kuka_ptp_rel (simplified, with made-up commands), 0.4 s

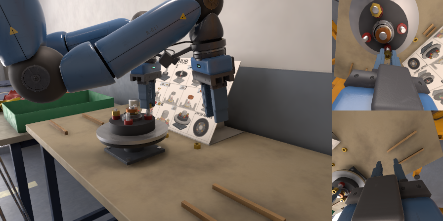R joints 25 8 110 0 -110 0, 462 -392 187, 14 -6 -99, -42 -91 0, 34. L joints -40 28 76 0 -104 150, 481 -118 157, 0 0 -100, 94 35 0, 20. Torso joints 837. Base. Camera 37 -733 341, 62 74 -26, 76 -65 -2

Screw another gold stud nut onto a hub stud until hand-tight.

R: PTP_REL {A1 0.02, A2 0.06, A3 -0.12, A4 0.01, A5 0.04, A6 -0.02}
L: PTP_REL {A1 -0.03, A2 -0.15, A3 -1.10, A4 0.00, A5 1.22, A6 0.02}
L: GRIP(0.1)
